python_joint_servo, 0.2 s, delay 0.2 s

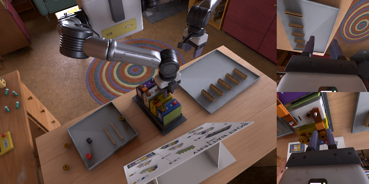R joints 114 8 -121 84 -62 67 65, 551 1 149, 0 0 -100, 3 100 0, 23. L joints 111 48 -103 116 -76 87 -19, 457 206 208, 0 0 -100, -100 -9 0, 47. Torso joints 480. Base. Camera 954 -295 799, -57 23 -79, 48 87 -10
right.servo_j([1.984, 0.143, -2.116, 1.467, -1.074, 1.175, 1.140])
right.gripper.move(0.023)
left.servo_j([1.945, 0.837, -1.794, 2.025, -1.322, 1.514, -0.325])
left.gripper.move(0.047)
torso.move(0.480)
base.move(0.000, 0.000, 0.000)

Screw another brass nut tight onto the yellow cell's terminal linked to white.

right.servo_j([2.040, 0.107, -2.207, 1.468, -0.980, 1.108, 1.752])
right.gripper.move(0.000)
